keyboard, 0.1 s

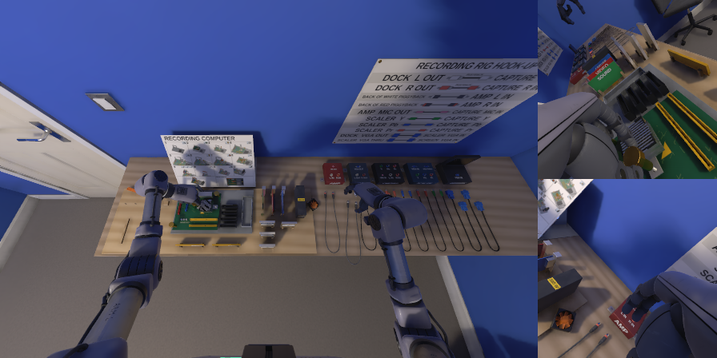R 331 680 212, 0 100 0, -26 0 97, 62, tips 15 8 124, 24 85 125, 5 85 125, -11 40 66, -27 38 59. L -354 828 248, 0 100 3, -100 0 0, 9, tips 15 -29 124, 22 -61 125, 5 -45 63, -12 -43 55, -28 -40 50. Base. Head 0 66. Camera 926, 0 91 41, 100 0 0

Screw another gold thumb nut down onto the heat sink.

R> x1 L> f2 x9
